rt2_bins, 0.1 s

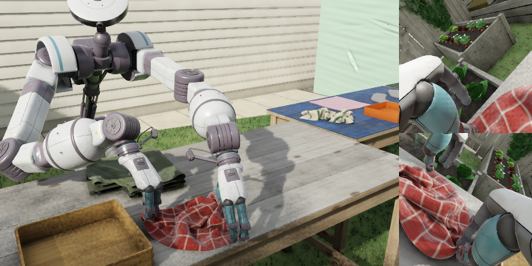R 872 -235 847, 0 0 -100, 99 -14 0, 0, tips 21 47 153, 29 63 155, 6 61 152. L 1078 -112 838, 16 -3 -99, -87 47 -15, 36, tips 21 -30 154, 30 -86 155, 6 -86 155. Base. Camera 1640 -670 1383, -74 59 -33, 63 77 -2

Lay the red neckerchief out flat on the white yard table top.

0 128 128 128 128 128 128 255 128 128 128 128 128 128 128 128 128 123 128 127 128 135 128 178 128 128 128 128 128 128 128 128 128 128 128 128
